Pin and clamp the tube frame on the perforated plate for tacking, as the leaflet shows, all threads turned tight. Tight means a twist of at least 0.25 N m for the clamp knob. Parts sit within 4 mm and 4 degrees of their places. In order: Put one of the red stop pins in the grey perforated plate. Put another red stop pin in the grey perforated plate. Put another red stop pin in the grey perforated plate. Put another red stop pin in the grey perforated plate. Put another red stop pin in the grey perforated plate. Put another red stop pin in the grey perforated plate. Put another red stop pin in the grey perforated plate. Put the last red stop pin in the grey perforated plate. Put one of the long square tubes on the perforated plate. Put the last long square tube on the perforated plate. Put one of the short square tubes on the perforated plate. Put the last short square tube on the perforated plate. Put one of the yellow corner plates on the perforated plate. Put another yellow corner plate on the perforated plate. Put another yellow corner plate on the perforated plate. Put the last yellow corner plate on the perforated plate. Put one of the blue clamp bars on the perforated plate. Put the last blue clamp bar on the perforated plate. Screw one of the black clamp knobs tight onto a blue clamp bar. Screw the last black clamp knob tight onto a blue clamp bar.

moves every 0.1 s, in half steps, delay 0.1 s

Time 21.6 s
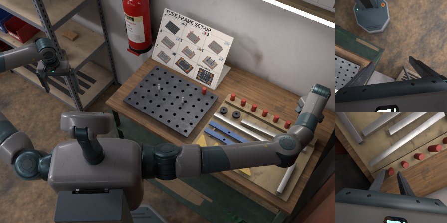C555 R652855476500600500471500596044e602781408 L375815508500600500400500498128e301748465

R498524498
hold
R498500498502500498460
R498498498502500498460
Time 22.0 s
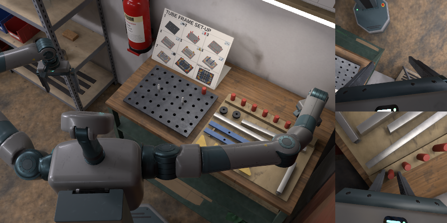C555 R652860477500600500471500596044e602781408 L375815509500600500400500498128e301748465

R498498498500500500467
R498498498
R498494498
R498480498
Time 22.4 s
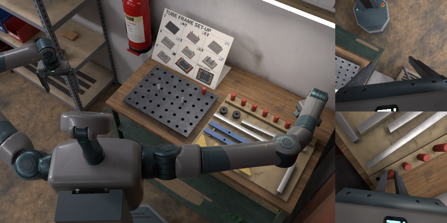C555 R653860476500600500471500596023e602781409 L374815508500600500400500498128e301748465

R498460498
R496428498
R490404499500498500500
R469392509500492500500
